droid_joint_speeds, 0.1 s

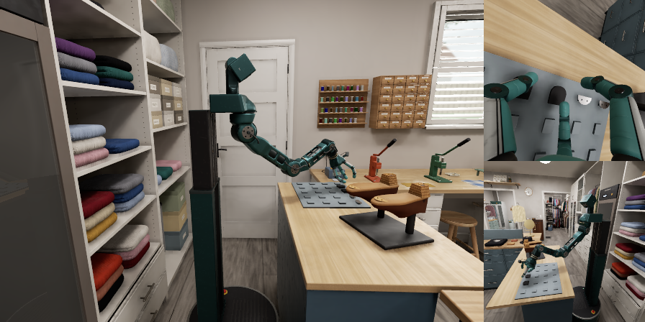R joints -26 47 74 12 -79 113, 674 248 1012, 52 -21 -83, -16 -98 15, 66, tips 0 -56 152, 34 20 152, -24 14 152. Torso joints 685. Base. Camera 161 -1211 1433, -7 98 -21, 100 7 -2

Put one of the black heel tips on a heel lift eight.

[-0.22, 0.06, -0.40, -0.05, 0.34, 0.03, 0.56, 0.000, 0.000, 0.000, 0.000, 0.000, 0.000, 0.000, 0.000, 0.000, 0.000, 0.000, 0.000, 0.00]
